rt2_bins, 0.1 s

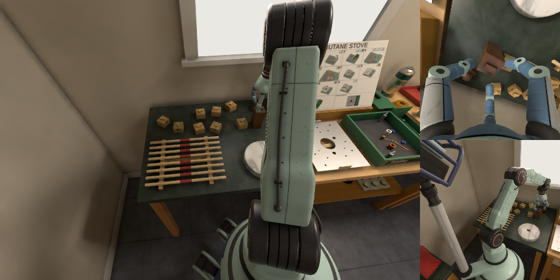R 238 -505 136, 0 -1 -100, 74 68 -1, 62, tips 0 -39 147, 34 19 146, -34 19 146. Base. Head -52 51. Camera 22 150 682, 39 -49 -78, -79 -62 0

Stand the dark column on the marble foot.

0 128 128 124 129 127 128 143 128 128 128 128 128 128 128 128 128 128 128 128 128 128
